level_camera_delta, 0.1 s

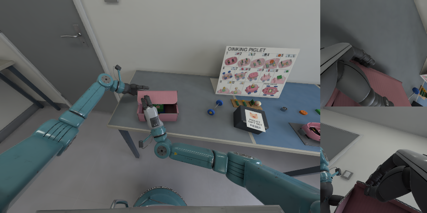R -75 356 336, -38 4 92, 0 -100 4, 0, tips 14 38 124, 20 51 125, 4 55 125. L -71 411 464, 100 5 -8, 1 -88 -48, 87, tips 15 4 124, 21 -97 125, 5 -100 125. Base. Camera 1284, 0 76 65, 100 0 0

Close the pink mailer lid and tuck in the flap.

R502507506497500500499t503516494i501491496m500492497 L500502499498500500497t500500500i500500500m497505500 B500500500
